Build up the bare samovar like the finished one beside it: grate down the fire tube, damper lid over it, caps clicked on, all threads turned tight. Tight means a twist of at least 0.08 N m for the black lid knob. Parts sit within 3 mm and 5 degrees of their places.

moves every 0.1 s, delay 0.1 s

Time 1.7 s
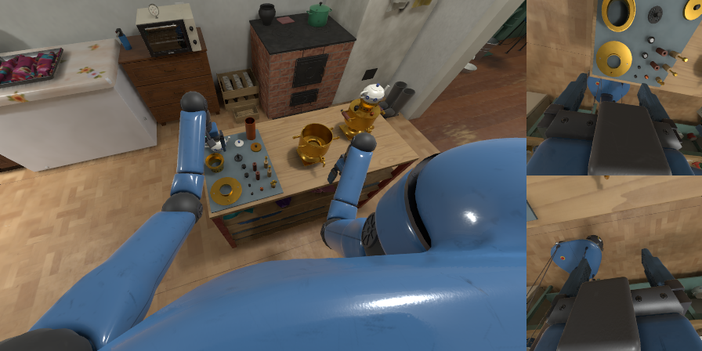C558 R586681362500600500595500532094e558646291 L448652376500600500595500531094e446619301 E481559

hold
R495502499500501500500 L495503501
R487506497500502500460 L486508502501500500490
R478510493501505500460 L474515504503499500500
R470514490502511500460 L462522506505498500500
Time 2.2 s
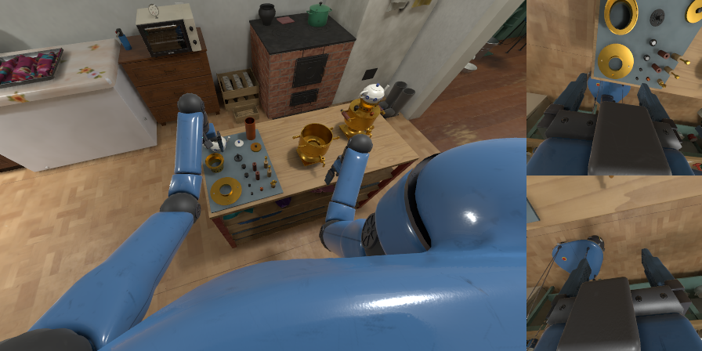C558 R582683361500600500596500529094e556646290 L443655377500600501595500531094e444619300 E481559

R469514489502515500460 L456525505506498501500
R473511490503516500460 L454525504507498502500
R477510490503516500472 L454525503508498502500
R480509490502516501500 L454524501509498503500
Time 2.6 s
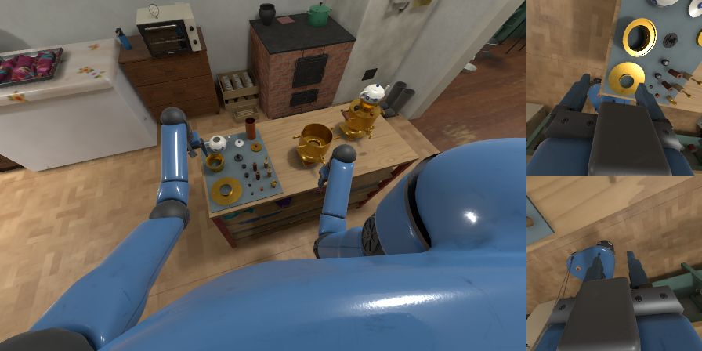C558 R570688357501600504600499507038e551649280 L425666380498599510594498534084e437622297 E481559

R481508491502516501500 L454523498510497504500
R481507490503516501500 L453522496510497504500
R483506490502513501500 L452521494509497504500
R486505491501508501500 L452520492509497505500
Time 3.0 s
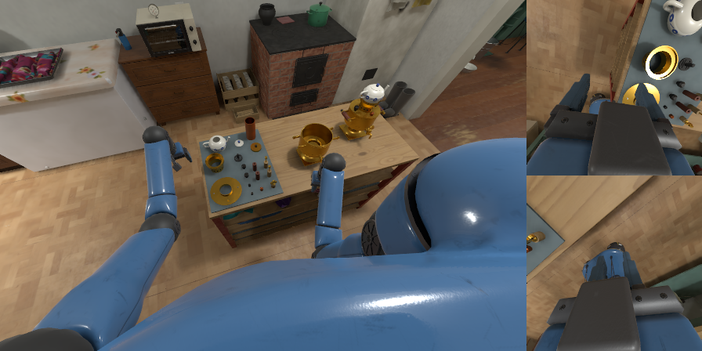C558 R562692353501600507599500486032e548650272 L406675379494597522593497537084e430628289 E481559

R491503494501504500500 L453519489509497505500
L454517487509497506500
L462513488507497505500
R500500500500500501500 L473510490504498503500
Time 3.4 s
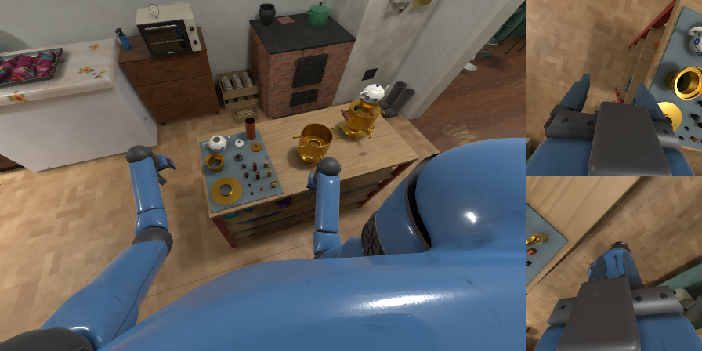C558 R558693350502600508597500478032e548650268 L383684374484592536591499542084e425633281 E481559

R500500500 L485505494502499502500
L495502498
hold
hold
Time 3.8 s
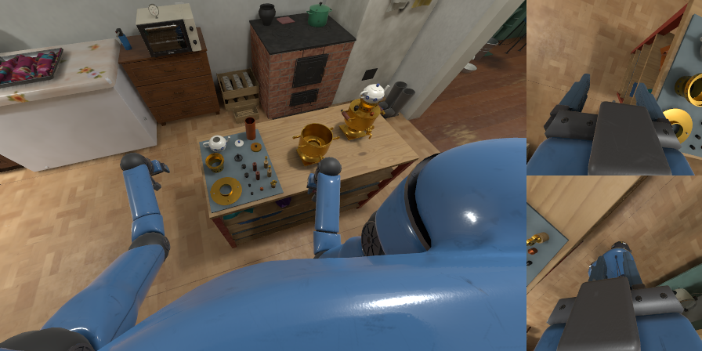C558 R558693350501600508597501477032e548650268 L377686372482591538590500543084e423634278 E481559

hold
hold
R500499500 L500499500
R500494500e500494500 L500494500e500494500
R500485500e500486500 L500485500e500486500
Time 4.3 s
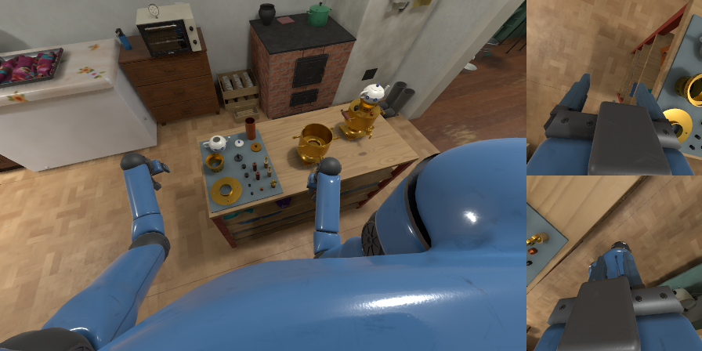C558 R558693350501600508597501477032e548650268 L377686372482591538590500543084e423635278 E481559

R500480500e500480500 L500480500e500481500
R500481499e500479500 L500480499e500480500
R500485499e500483500 L500485499e500484500
hold
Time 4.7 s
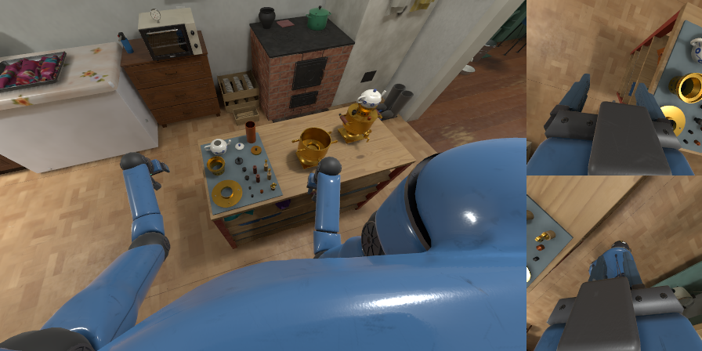C558 R558693350501600508597501477032e548650268 L377686372482591538590500543084e423634278 E481559

L500499500
hold
hold
hold
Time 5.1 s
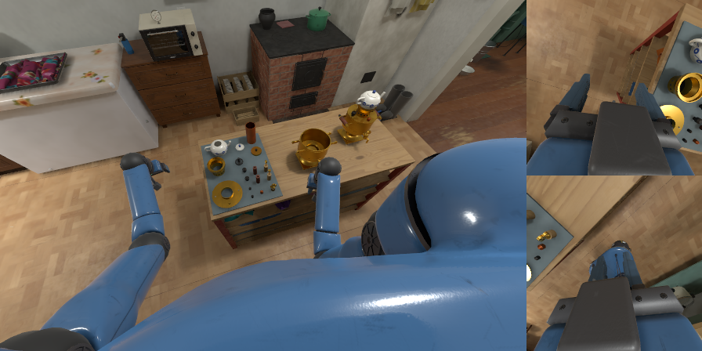C558 R558693350501600508597501477032e548650268 L377686372482591538590500543084e423634278 E481559

hold
B503497496
B508492489
B514486481
B518481475
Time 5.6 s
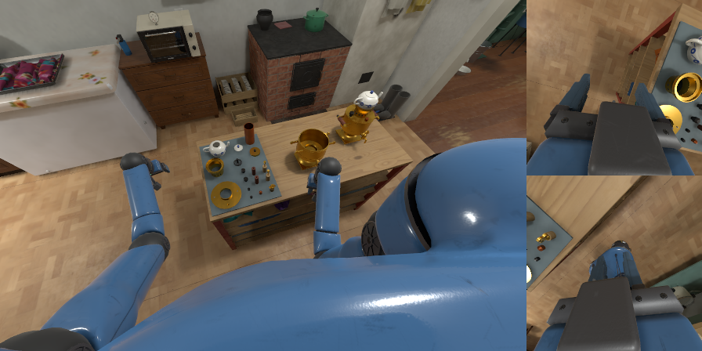C558 R559693351501600508597501477032e549650269 L378686373482591538590500543084e424634280 E481559

B523476469
B527471463
B529468458
B530466456
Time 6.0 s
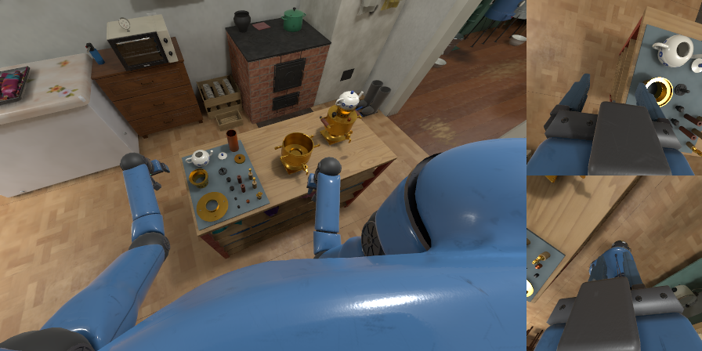C558 R558693350501600508597501477032e548650268 L377686372482591538590500543084e423634278 E481559

B531466455
B532465455
B531466456
B529468458
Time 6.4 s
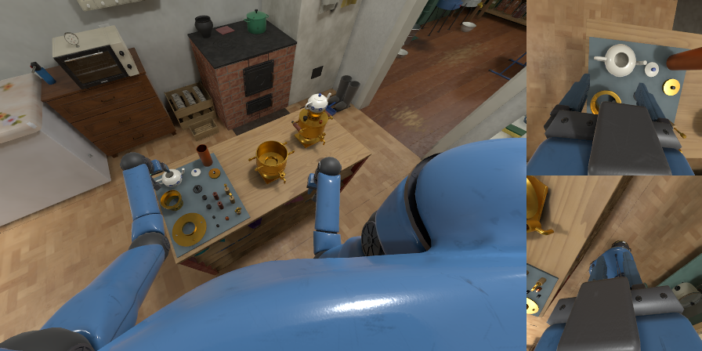C558 R558693350501600508597501477032e548650268 L377686372482591538590500543084e423634278 E481559

B526471461
B523475466
B520480472
B515485479
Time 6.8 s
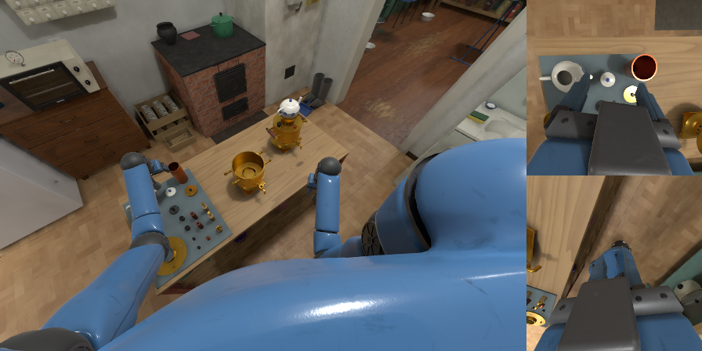C558 R558693350501600508597501477032e547650267 L377686372482591538590500543084e422634277 E481559

B510490486
B504495494
R499498498
hold
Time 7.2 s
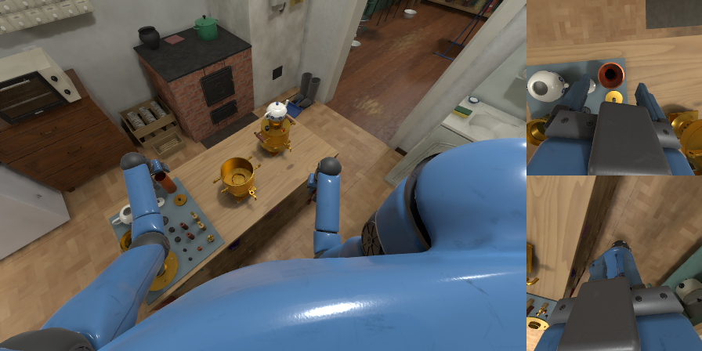C558 R558693350501600508597501477032e547650267 L377686372481591538590501543084e422634277 E481559

hold
hold
hold
E501500
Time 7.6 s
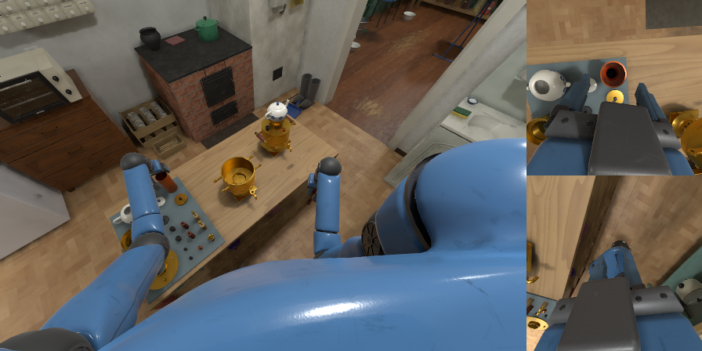C558 R558693351501600508597501477032e548650269 L377686372482591538590500543084e423634278 E481559

E514499
E542496
E575493
E598491
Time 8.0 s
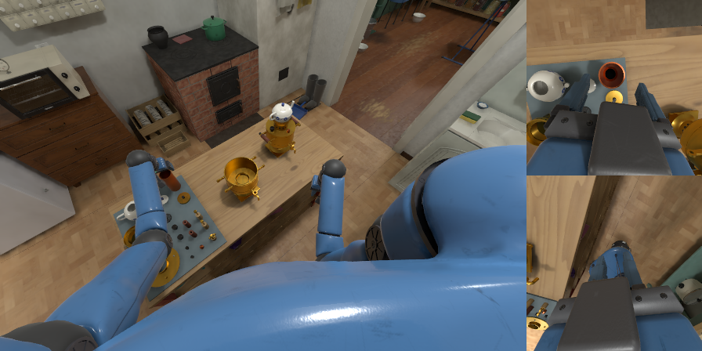C558 R565693346501600508596501472032e549650264 L386686379484591539593500537084e425634282 E485558

E603490
E587492
E556495
hold
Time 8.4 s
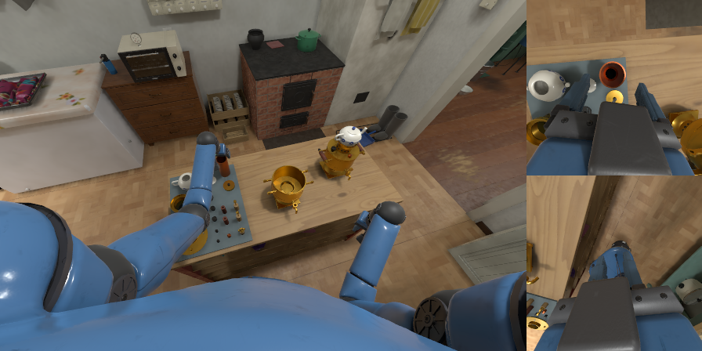C555 R604694310504600507576501435032e556651242 L453687413501591542600500497084e450635308 E509556

hold
hold
hold
hold
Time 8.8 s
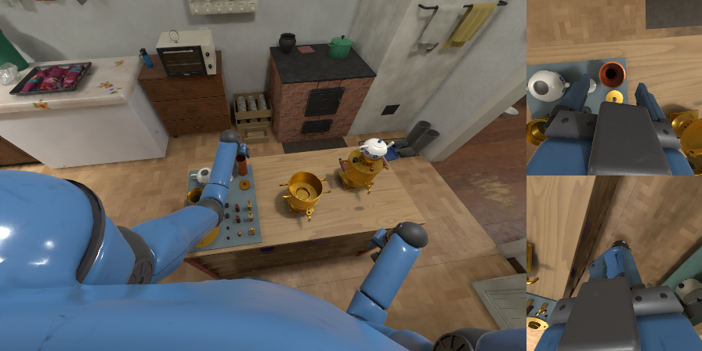C555 R611694300505600506570501428032e557651236 L470687416505591542599500487084e457635312 E514556

hold
L500506502
L499514504
L498518505
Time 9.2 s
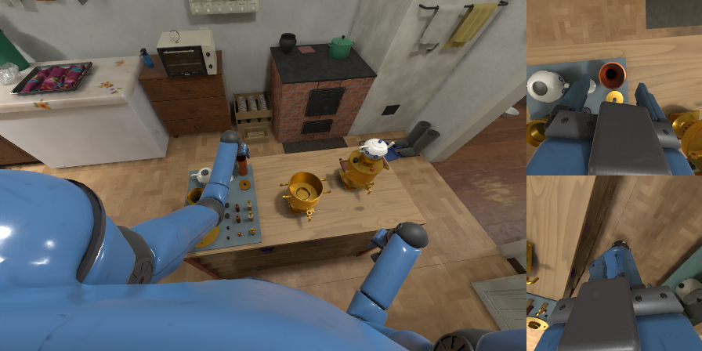C555 R611694299505600506569501428032e557651236 L470689417505591542599500487084e457635313 E514556

L498521506
L499520507
L500518507
L501515506
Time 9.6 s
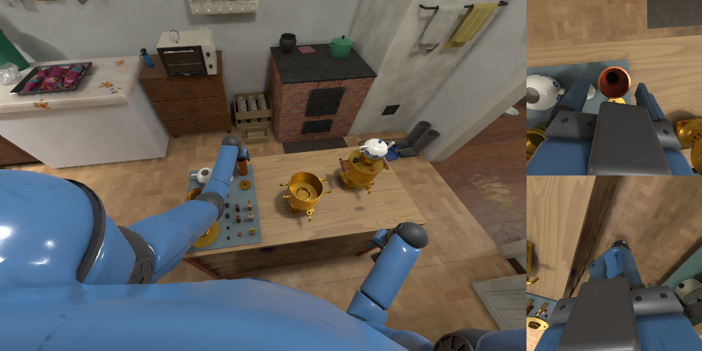C555 R611694299505600506569501428032e557651236 L470698420505591542599500487084e457632316 E514556

L501511505500500500460
L501506503500500500460
L500502501500500500460
hold
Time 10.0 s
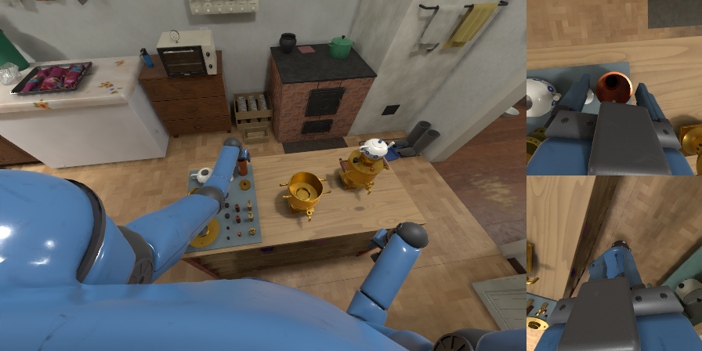C555 R611694299505600506569501428032e557651236 L470702422505591542599500487084e458629320 E514556

hold
L500500500500500500460
L500500500500500500460
L500500500500500500490
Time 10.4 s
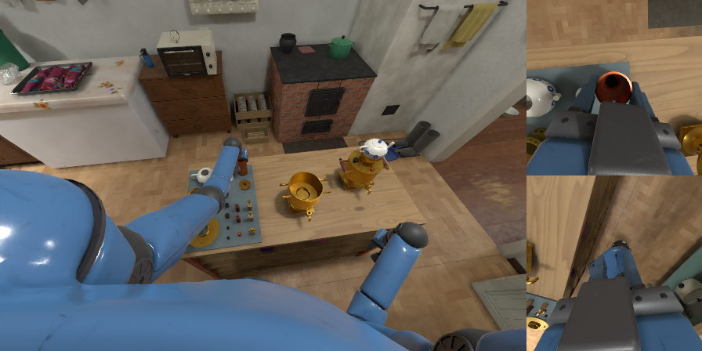C555 R611694299505600506569501428032e557651236 L470702422505591542599500487059e458629320 E514556

L500500500500500500490
L500500500500500500490
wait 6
L499500500
hold
hold
hold
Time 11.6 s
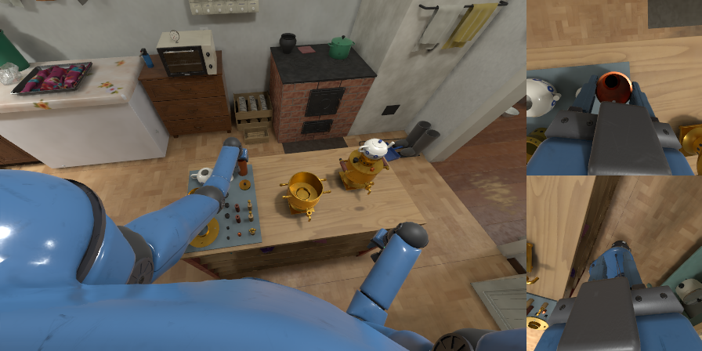C555 R611694299505600506569501428032e557651236 L470702422505591542599500487059e458629320 E514556

L500489499
L503478498500501500500
L517470494499503499500
L531467488497505498500
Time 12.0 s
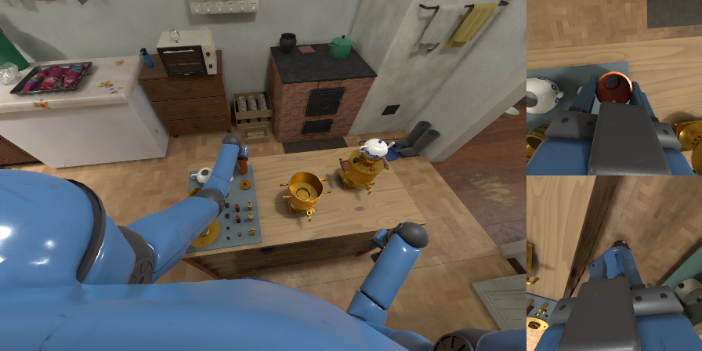C555 R611694299505600506569501428032e557651236 L472696421506591541599500486059e458630318 E514556

L539466484497506498500
L541467481497505497500
L541468479498504496500
L540468479500503496500
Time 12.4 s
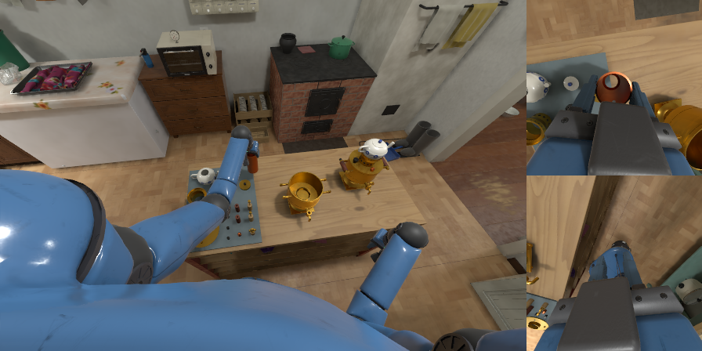C555 R610694299505600506569501428032e557651236 L488682413512592536598495479059e462632315 E514556

L538468478501501496500
L538467478502500495500
L538468477503500497500
L538468477504502499500
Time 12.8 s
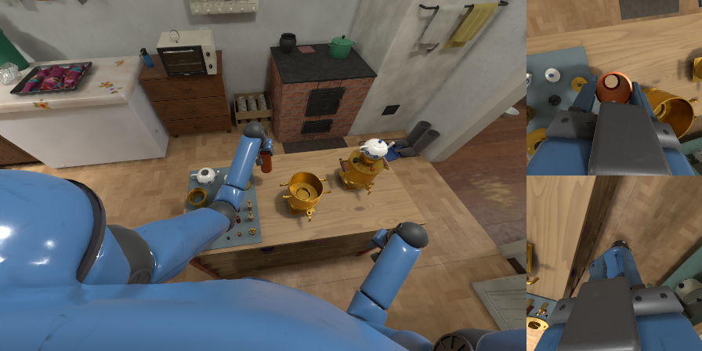C555 R611694299505600506569501428032e557651236 L505668404519591538597490477059e467635309 E514556

L538469475504504501500
L537472472503506504500
L538478470502506505500
L540484470502506504500
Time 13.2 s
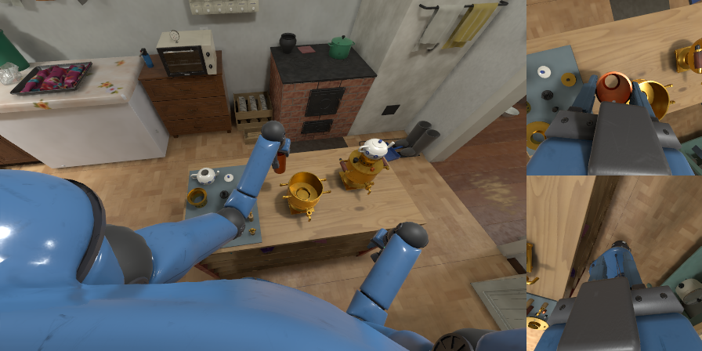C555 R611694299505600506569501428032e557651236 L521656392518589541595495470059e474636305 E514556

L541490469501505504500
L542494468499504503500
L542498466499503501500
L538502468499502500500
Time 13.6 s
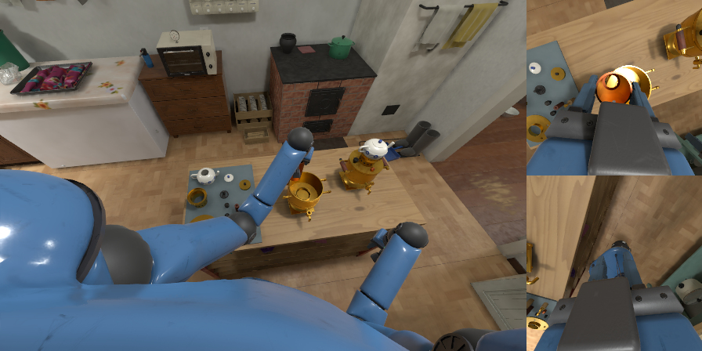C555 R611694299505600506569501428032e557651236 L537652380516590541593500464059e483635301 E514556

L527513477499502500500
L515523487
L505531494
L500534499
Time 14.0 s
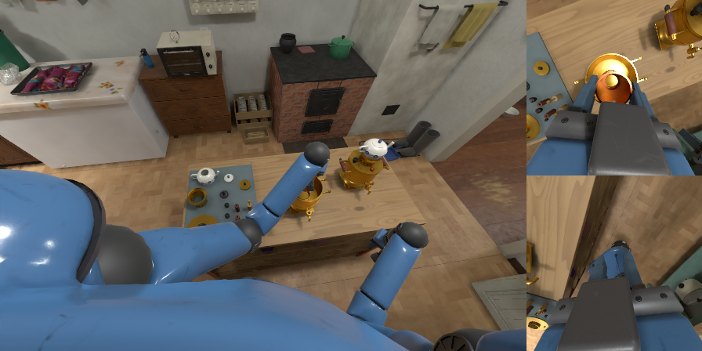C555 R610694299505600506569501428032e556651236 L550660369516591539592500462059e487636296 E514556

L498530500
L499521499
L500511499
L500503499
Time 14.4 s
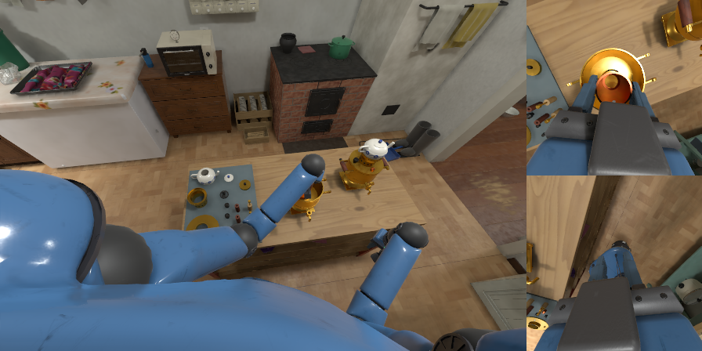C555 R611694299505600506569501428032e557651236 L550672369516591539592500462059e484638293 E514556

hold
L500499500
hold
hold
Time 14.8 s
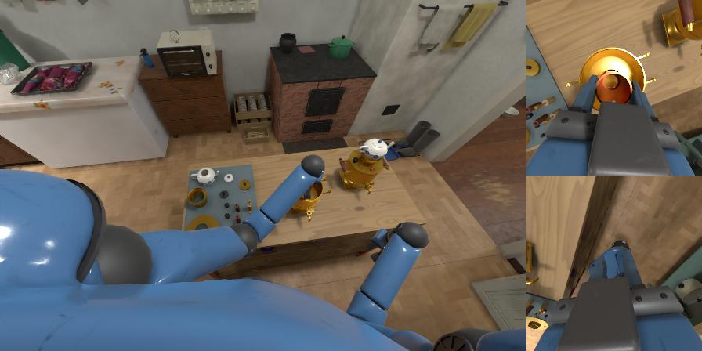C555 R611694299505600506569501428032e557651236 L550673369516591539592500462059e484638293 E514556

hold
hold
hold
L500498499
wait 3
L501500500
L502502500
L501505500
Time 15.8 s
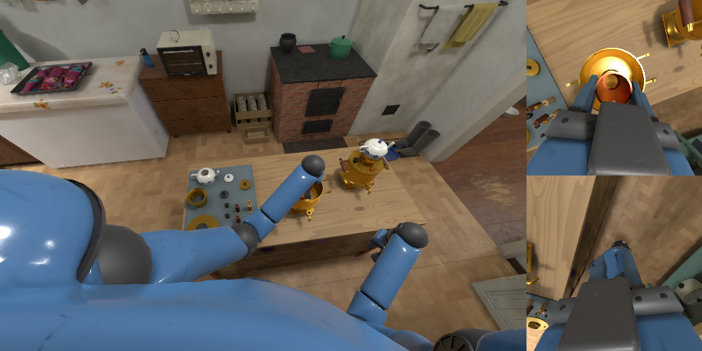C555 R611694299505600506569501428032e557651236 L550673369516591539592500462059e484638293 E514556

L500507500
L500509500
L499509499
L499509499
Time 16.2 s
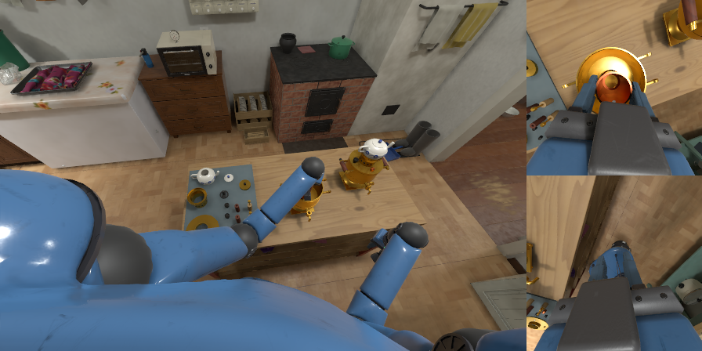C555 R611694299505600506569501428032e557651236 L551675370516591539592500462059e484638293 E514556

L500508499499500501500
L500504499
L500500499500500500500
hold
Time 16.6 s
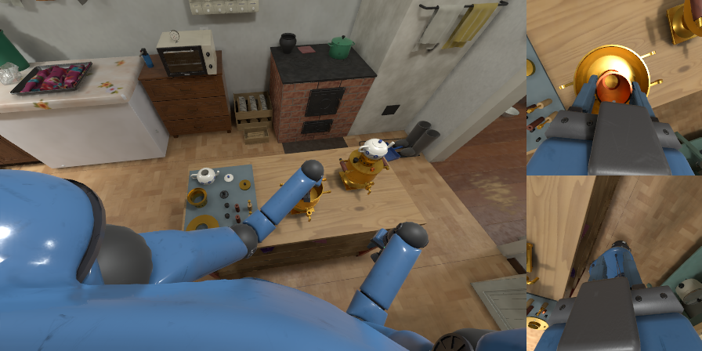C555 R611694299505600506569501428032e557651236 L551680370516591539592501462059e484639293 E514556

hold
L499500500500500500513
hold
hold
hold
